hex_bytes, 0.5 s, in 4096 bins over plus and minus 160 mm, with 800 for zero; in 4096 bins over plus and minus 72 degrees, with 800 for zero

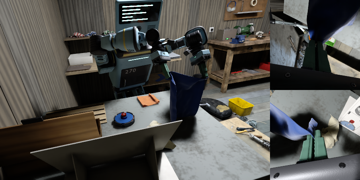R 142 272 735, 28 82 -50, -58 -27 -77, 2. L 347 305 792, 16 84 -52, -25 55 80, 3. Base. Camera 558, -3 42 91, 100 7 0

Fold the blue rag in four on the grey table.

8D68998A87C6845804F4C7E86FE8A78638037FDF3A800800800
